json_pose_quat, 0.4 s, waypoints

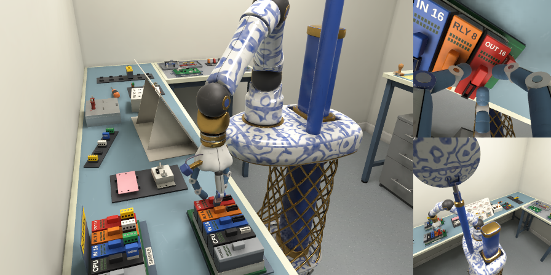R 391 390 89, -1 3 -100, 0 -100 -3, 30, tips 0 -24 147, 19 12 146, -19 12 146. Base. Camera 605 1001 578, -27 -85 -45, -95 30 0
{"arm": {"position": [0.391, 0.390, 0.089], "rotation": [0.015, -1.000, 0.002, 0.003], "gripper": 0.030, "thumb": [0.000, -0.024, 0.147], "index": [0.019, 0.012, 0.146], "middle": [-0.019, 0.012, 0.146]}, "base": [0.000, 0.000, 0.000]}

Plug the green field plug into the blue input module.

{"arm": {"position": [0.397, 0.377, 0.149], "rotation": [0.029, -0.999, -0.038, -0.017], "gripper": 0.031, "thumb": [0.000, -0.025, 0.146], "index": [0.020, 0.012, 0.146], "middle": [-0.020, 0.012, 0.147]}}
